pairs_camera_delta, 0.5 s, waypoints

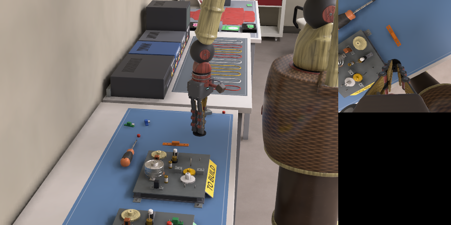R 109 49 1714, 0 91 42, 59 -34 74, 14. Base. Camera 847, 0 -91 -41

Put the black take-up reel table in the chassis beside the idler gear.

position x=-30 y=+51 z=-102 rotation rx=-0.6 ry=-13.6 rz=-6.4 grip=-6 | base forward=+0 left=+0 turn_left=+0.0
